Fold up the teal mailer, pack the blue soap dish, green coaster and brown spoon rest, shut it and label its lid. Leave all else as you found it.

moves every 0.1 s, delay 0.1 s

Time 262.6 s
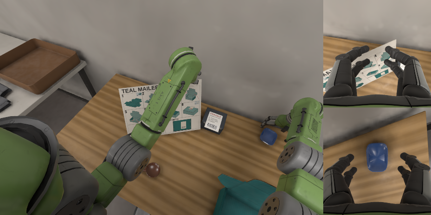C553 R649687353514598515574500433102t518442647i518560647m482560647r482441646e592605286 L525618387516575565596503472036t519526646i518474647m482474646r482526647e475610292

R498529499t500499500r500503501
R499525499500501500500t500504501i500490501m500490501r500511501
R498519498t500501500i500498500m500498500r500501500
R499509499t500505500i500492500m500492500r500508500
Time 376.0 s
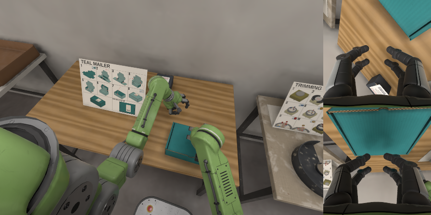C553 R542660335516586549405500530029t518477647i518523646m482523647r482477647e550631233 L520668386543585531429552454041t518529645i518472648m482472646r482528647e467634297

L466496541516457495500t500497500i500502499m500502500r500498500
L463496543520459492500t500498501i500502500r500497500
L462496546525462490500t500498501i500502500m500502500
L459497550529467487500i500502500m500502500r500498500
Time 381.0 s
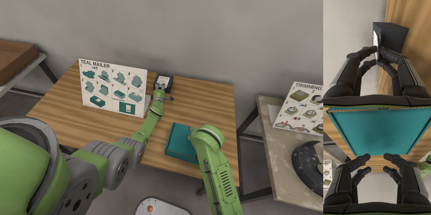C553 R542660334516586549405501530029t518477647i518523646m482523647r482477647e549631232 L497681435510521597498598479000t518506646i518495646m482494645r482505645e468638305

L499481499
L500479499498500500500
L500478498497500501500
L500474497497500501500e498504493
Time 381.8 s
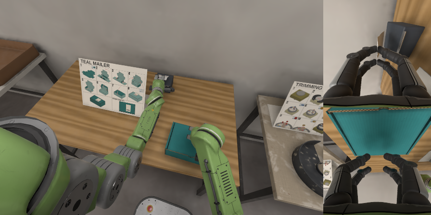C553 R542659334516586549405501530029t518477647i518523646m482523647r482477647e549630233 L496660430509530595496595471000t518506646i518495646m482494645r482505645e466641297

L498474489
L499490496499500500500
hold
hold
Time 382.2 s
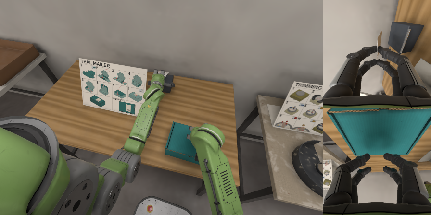C553 R542659335516586549405501530029t518477647i518523646m482523647r482477647e549631233 L495651427509534594495594466000t518506646i518495646m482494645r482505645e465641296

L499499500500500500500
B496493502
B490482504
B483469508
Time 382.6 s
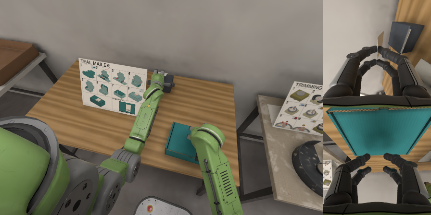C553 R542659334516586549405501530029t518477647i518523646m482523647r482477647e552630230 L495652426509534593495594466000t518506646i518495646m482494645r482505645e468641293

B477460510
B472451512
B469447512
L500500499 B469446513
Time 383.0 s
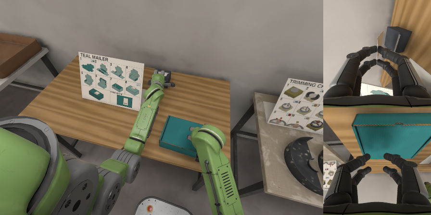C553 R542659334516586549405500530029t518477647i518523646m482523647r482477647e552630230 L496651426509534594494594466000t518506646i518495646m482494645r482505645e468641292

B471450513
B476456511
B481466508
B487477506
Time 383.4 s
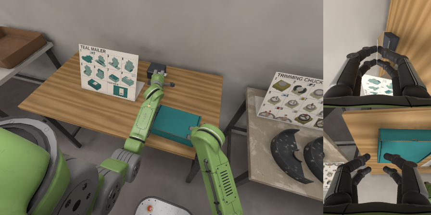C553 R541659335516586549405500530029t518477647i518523646m482523647r482477647e550631234 L495651428509534594494594467000t518506646i518495646m482494645r482505645e466641296

B494490503
Li500520489r500486493
hold
hold
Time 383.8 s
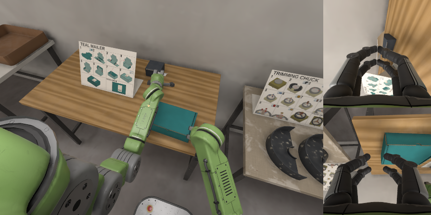C553 R541659335516586549405500530029t518477647i518523646m482523647r482477647e549631234 L494651428509534594495594466000t518506646i518495646m482494645r482505645e465641297

hold
hold
hold
hold
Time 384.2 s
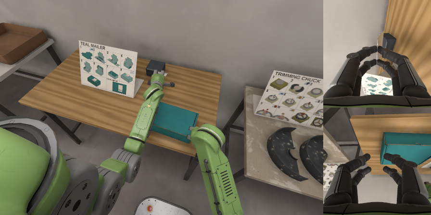C553 R542659334516586549405501530029t518477647i518523646m482523647r482477647e549631233 L495651427509534594495594466000t518506646i518495646m482494645r482505645e465641296

hold
hold
R503504522491502503500t500501500m500499500 L506500478499502500500
R508507544482503506500t500506498i500492498m500491498r500508498 L513501456497504500500
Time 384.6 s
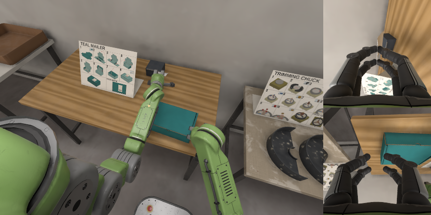C553 R542660335516587548405501530029t518477647i518523646m482522647r482477647e548630238 L495651426509534594495594466000t518506646i518495646m482494645r482505645e465642293

R512506554478504507500t500502500i500498500m500498500r500503500 L516503448496504501500
R511506549480503507500t500505498i500493498m500493498r500507498 L515502454497503501500
R510505545483502507500t500511496i500485495m500485494r500515494 L514502457498503501500
R509506542484502507500t500499501i500501501m500502501r500499501 L514501458499503501500
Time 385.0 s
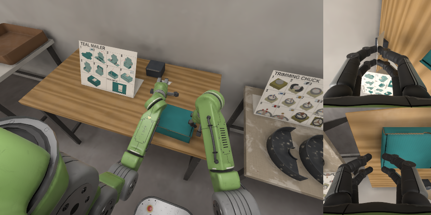C553 R546664356508598519406501535019t518482645i518517645m482516645r482483645e547618272 L502652406514539591492592462000t518506646i518495646m482494645r482505645e462646278

R507503533488502506500t500495502e506466556 L516501451498503501500e495501484
R504500516495501503500 L520502438498503500500
L522503427499504500500
R499499497501500500500r500498500 L524503421499504501500
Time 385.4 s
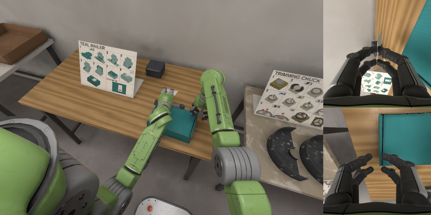C553 R548665366502600504407500537022t518480646i518519646m482519647r482481647e548609286 L509654383517541589489591460000t518506646i518495646m482494645r482505645e454647262

L520501436
R500500500 L511501467500501500500
hold
hold
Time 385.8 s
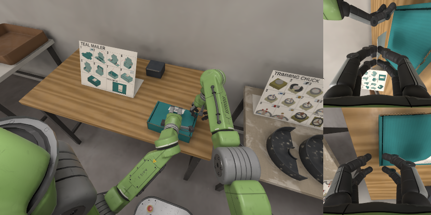C553 R548665367502600505407500537023t518480646i518519646m482519647r482480646e548609288 L516654364520542589488591460000t518506646i518495646m482494645r482505645e448647259

hold
L500499497
hold
R500498496
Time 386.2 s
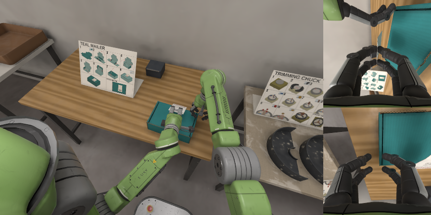C553 R548665367502600505407500537023t518480646i518519646m482519647r482480646e548609287 L516654363520542589488591460000t518506646i518495646m482494645r482505645e448646257

R500498497
hold
Li500521489r500487494
hold
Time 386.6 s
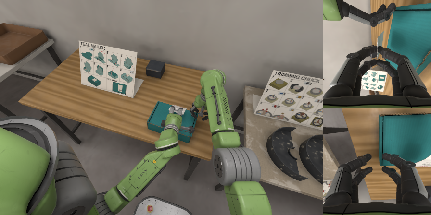C553 R548665367502600505407500537023t518480646i518519646m482519647r482480646e548609286 L516654364520542589488591460000t518506646i518495646m482494645r482505645e448646258

L500500499
L500509500
R500499499 L500519501
L500525501
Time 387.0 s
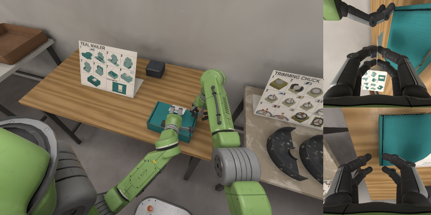C553 R548665366502600505407500537023t518480646i518519646m482519647r482480646e548609287 L516657364520542589488591460000t518506646i518495646m482494645r482505645e447647258

R498500500 L500526501
R483503506 L499526498498500501500
R464507513 L498526494497500501500
R454510517 L497524493497500501500
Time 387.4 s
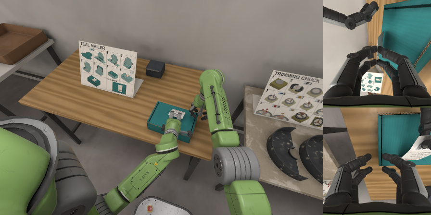C553 R543666369502600505407500537023t518480646i518519646m482519647r482480646e545608290 L515668364519544588487590458000t518506646i518495646m482494645r482505645e446647257

R453512517 L496521493497500501500
R457520514 L498513495
R462527510
R477523504
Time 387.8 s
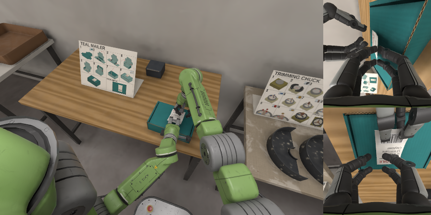C553 R525673375503600504407501537023t518480646i518519646m482519647r482480646e537605297 L515676362519547587486588455000t518506646i518495646m482494645r482505645e446647256

R491514500
R499510498
R501510497
R501509497i500502501
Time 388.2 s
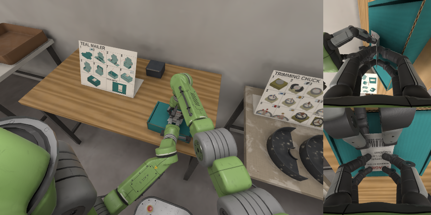C553 R520679376502600505407500537023t518480646i518519646m482520647r482480646e535606298 L515676362519547586486588455000t518506646i518495646m482494646r482506645e446647256

hold
Rt500500501
Ri500503501
hold
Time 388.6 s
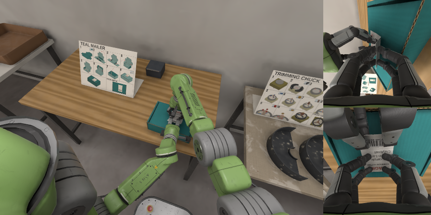C553 R520679376502600504407500537023t519480646i518519646m482520647r482480646e535606299 L515677362519547586486588455000t518507646i518496647m482494646r482506646e446647256

Ri500503502
Ri500503502 Lt500489495i500516491m500513494r500489495
L500494498t500496498i500506497m500505498r500496498
Ri500504502 L500492498t500501500i500499500m500499500r500501500
L501492499t500501500r500501500
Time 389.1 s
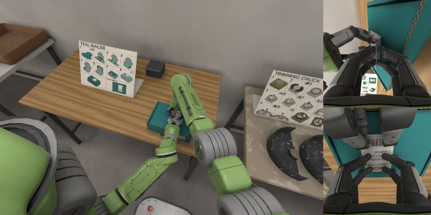C553 R520679376502600504407500536022t519480646i518519646m482520647r482480646e535606299 L515676362519547586486588455000t518508647i518496647m482494646r482507646e446647256

Rt499499501 L501492499t500500499i500497500m500497500r500500499
Ri500504501 L501493499t500499498i500497500m500497500r500499498
L500493498t500501498i500493500m500494500r500501498
L500491497t500502498i500491500m500493500r500503498
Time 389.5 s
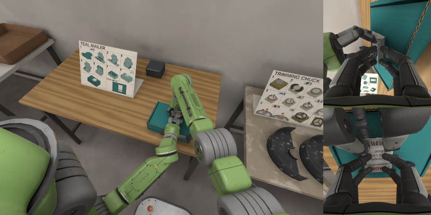C553 R520680376502600504407500537023t518481647i518520647m482520647r482480646e535606299 L515675363519547586486588455006t518515648i518493646m482491646r482513648e446647256

L499490495t500501498i500492500r500502498
L497491489t500498497
L494494484
L494494481i500501499
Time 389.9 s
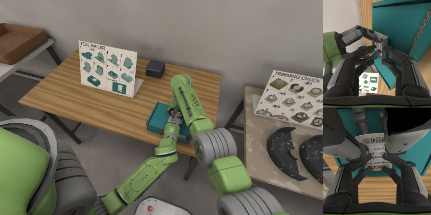C553 R520680376502600504407500537024t518481647i518521647m482520647r482480646e535606298 L514673360519547586486588455022t519523648i518484646m482485646r482522648e444647254

Rt500498501 L493494481t500490497i500509497m500508498r500488496
Rt500498501 L494496481i500509497r500490497
L494498483t500493498i500508497m500508497r500491497
Ri500502501 L496498488t500492498i500507498m500507498r500493498
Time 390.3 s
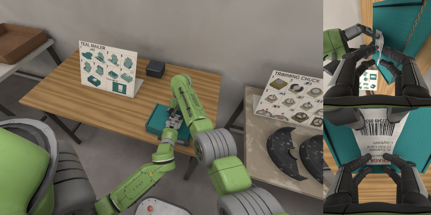C553 R520680376502600505407500537025t519480647i518521647m482520647r482480646e535606299 L511671353519546587486588456009t518517646i518492644m482491644r482511644e438645252

Lt500499500i500491503m500492502r500506502
Li500490504m500490503r500507503
hold
Rt499498500i500501501 Li500496501
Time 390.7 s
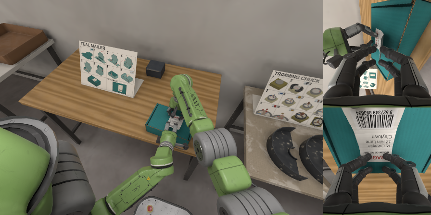C553 R520680377502600505407500537025t519480647i518521647m482520647r482480646e535606299 L511671351519547586486588455013t518515646i518486646m482486646r482514646e437645251

hold
L501500499
Rt500499500 L502500499
L502500499
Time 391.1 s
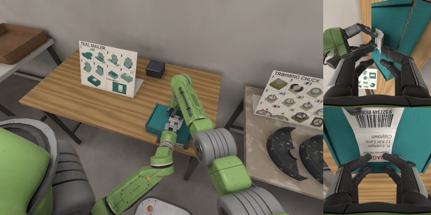C553 R520680377502600505407500537025t518479647i518520647m482520647r482480646e536606299 L511671351519547586486588455016t518516646i518484647m482484646r482515646e437645251

Ri500501501
hold
hold
L502502503
Rt500500501 L503503506
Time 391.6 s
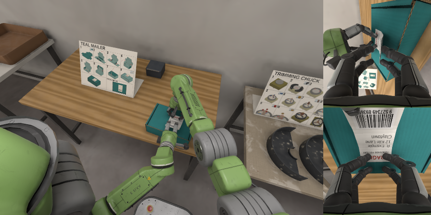C553 R520680377501600505407500537025t518479646i518520647m482520647r482480646e536606299 L511671351519547586486588455016t518516646i518484647m482484646r482515646e438645252

L503502504
hold
Rt501500500
hold
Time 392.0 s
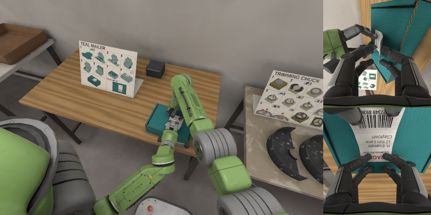C553 R520680377502600505407500537025t518480647i518521647m482520647r482480646e535606299 L512672353519547586486588455016t518516646i518484647m482484646r482515646e439645252

Ri500500501 L500500500
Lt500498500i500503500m500502500r500498500
L500503498t500496500i500505500m500504500r500496500
L500505496t500496500i500505500r500496500
L500504497t500496500i500505500m500504500r500496500
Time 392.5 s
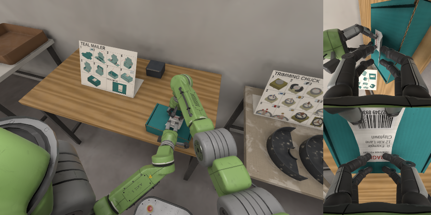C553 R520680377501600505407500536024t519480647i518520647m482520647r482480646e536606299 L512673353519547586486588455010t518513646i518487647m482486646r482513646e438645252

Rt499500500 Lt500496500i500505500m500504500r500496500
Lt500496500i500505500m500504500r500496500
Lt500496500i500505500m500504500r500495500
Lt500496500i500504500m500504500r500495500
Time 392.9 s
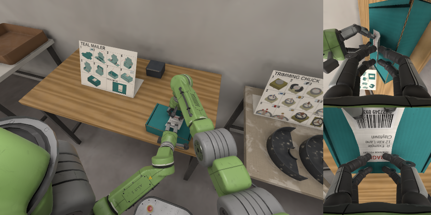C553 R520680377501600505407499537024t518480647i518520647m482520647r482480646e536606299 L512674352519547586486588455000t518508646i518493647m482491646r482509646e438645252

Lt500496500i500501499m500504500
R502503498i500501500 Lt500497498i500507497m500505498r500495498
R502497497 Lt500492496i500515493m500512494r500489494
R503490494500501499500 Lt500488493i500522489m500519490r500482490
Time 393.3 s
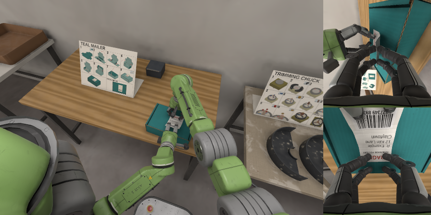C553 R520680376501600505407500537024t518480647i518520647m482520647r482480646e536607299 L512674352519547586486588455000t518507647i518493647m482492647r482506647e438645252

R514490488 Lt500487493m500519490r500482490
R527495480500501500500i500499500
R535500476 Li500518490m500517491
R533501477
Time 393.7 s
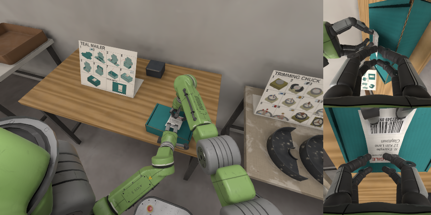C553 R528677370502600505407500538025t518480647i518521647m482520647r482480646e541611290 L512674352519547586486588455000t518506646i518495646m482494646r482505646e438645251

R522506485
R508510494
hold
hold
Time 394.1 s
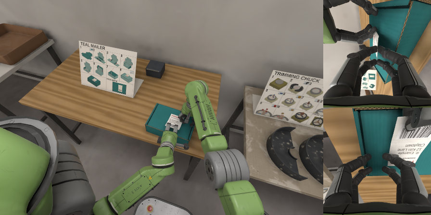C553 R534680366502600505407500538024t518480647i518520647m482520647r482480646e543614287 L511674352519547586486588455000t518506646i518495646m482494646r482505646e438645252

R500500499
L500499498
L500498499
L501495502500501500500
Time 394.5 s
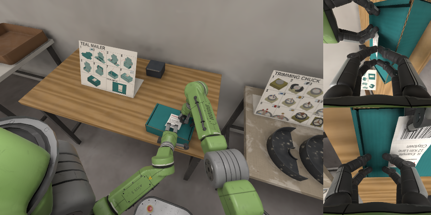C553 R535680366502600505407500538024t518480647i518520647m482520647r482480646e543614286 L511674352519547586486588455000t518506646i518495646m482494646r482505646e438645251

L502490506
L502488508500501500500
Ri500501500 L502488508500501500500
L502489506500501500500
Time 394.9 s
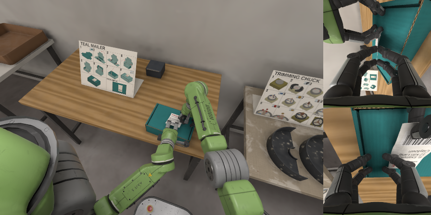C553 R535680366502600504407500538024t518480647i518520647m482520647r482480646e543614286 L512670355520547586485588455000t518506646i518495646m482494646r482505646e440645252

L502489504
L503489504
L502489504
L501493502
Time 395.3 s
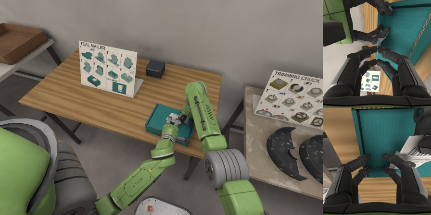C553 R535680366502600504407500538024t518480647i518520646m482520647r482480646e543614286 L513666357521547586485588455000t518506646i518495646m482494646r482505646e442646253

hold
hold
hold
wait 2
L500499498
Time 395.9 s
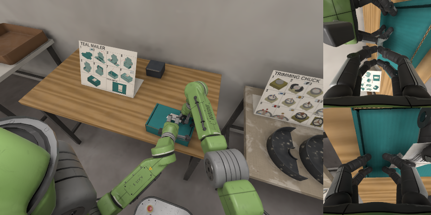C553 R535680366502600504407500538024t518480647i518520646m482520647r482480646e543614286 L513665358521547586485588455000t518506646i518495646m482494646r482505646e443646253

Rt501500500
L500499499
hold
R502498499
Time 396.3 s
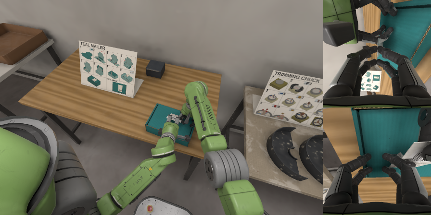C553 R535680366502600504407500538024t519480647i518520646m482520647r482480646e543614286 L513664358521547586485588455000t518506646i518495646m482494646r482505646e442646253

R511491497
R520484495
R525479495
R524480496
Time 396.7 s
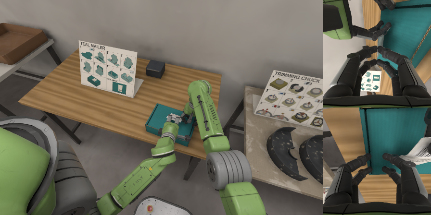C553 R540676365502600505407500538024t519480647i518520647m482520647r482480646e546613284 L513664357521547586485588455000t518506646i518495646m482494646r482505646e443646253

R515486497
R505495498
hold
hold
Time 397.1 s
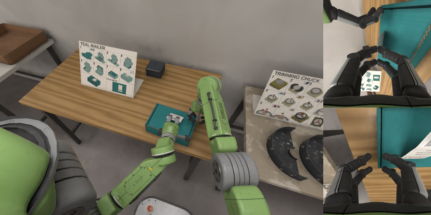C553 R545671364502600505407500538024t519480647i518520647m482520647r482480646e547612284 L513664358521547586485588455000t518506646i518495646m482494646r482505646e442646253

hold
hold
R501500499
R501500500
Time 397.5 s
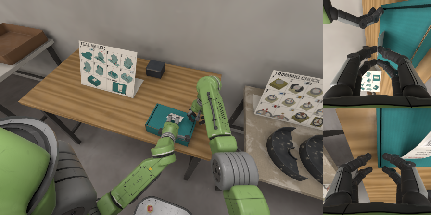C553 R545671364502600505407500538024t519480647i518520647m482520647r482480646e547612284 L513664358521547586485588455000t518506646i518495646m482494646r482505646e442646253

hold
hold
hold
L501493499501500500500
L501487500502500499500
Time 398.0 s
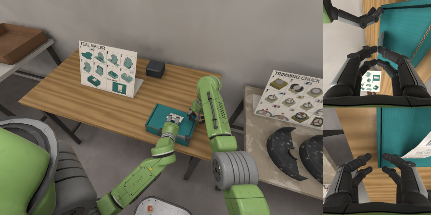C553 R545671365502600505407500538024t519480647i518520647m482520647r482480646e547612285 L513663358521546586485588456000t518506646i518495646m482494646r482505646e442646253

L501484500502500499500
L501486500502500499500
L501490500
L501496499501500500500
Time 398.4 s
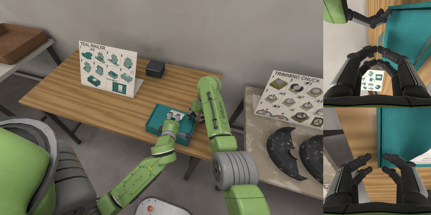C553 R545671365502600505407500538024t519480647i518520647m482520647r482480646e547612285 L513658358521544587486590458000t518506646i518495646m482494646r482505646e443645254

hold
hold
R498496500 L500506500
R496492501 L501513501
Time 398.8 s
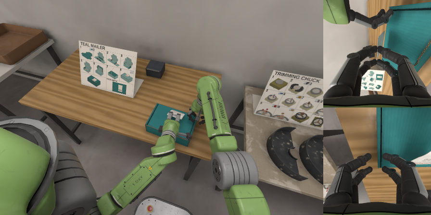C553 R545671365502600505407500538024t519480647i518520647m482520647r482480646e547612285 L514659358521544587486590458000t518506646i518495646m482494646r482505646e443645254

R495490502 L501516502
R495491502 L500516501
R497494500 L499515499
L499514496499500500500
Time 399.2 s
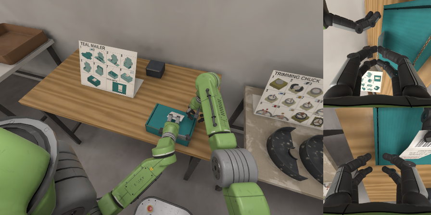C553 R543668366502600505407500538024t519480647i518520647m482520647r482480646e546610286 L514666359521544587486590458000t518506646i518495646m482494646r482505646e443646253

L499513495
R497500500 L498513494499500501500
R483503505 L498516494499500501500
R469506510 L498518495498500501500
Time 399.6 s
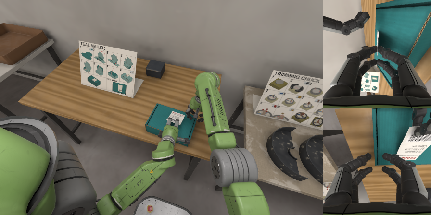C553 R540668367502600504407500538024t519480647i518520647m482520647r482480646e545609287 L513672357521545587485589457000t518506646i518495646m482494646r482505646e441646253

R461507513 L499512497
R460509512
R462515510
R468520506t499500500
